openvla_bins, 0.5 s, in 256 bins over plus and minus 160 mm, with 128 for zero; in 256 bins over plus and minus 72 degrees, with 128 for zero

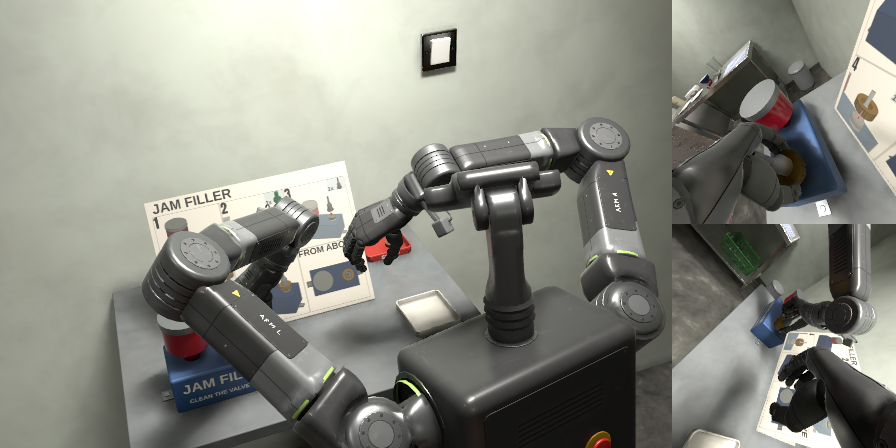R 72 69 1325, 1 66 75, -98 17 -14, 32, tips 15 23 124, 21 71 126, 4 71 125, -13 71 122, -28 73 109. L -158 188 1322, 8 85 52, 88 -31 37, 45, tips 16 -17 124, 24 -77 125, 6 -76 125, -10 -40 64, -21 -39 58. Base. Camera 955, -7 -85 -53

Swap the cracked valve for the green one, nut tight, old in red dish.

128 128 128 128 128 128 87 128 128 128 128 128 128 128 128 128 128 128 128 128 128 128 127 128 128 136 216 183 77 126 135 132 128 125 129 128 126 130 128 128 124 128 128 125 128 128 128
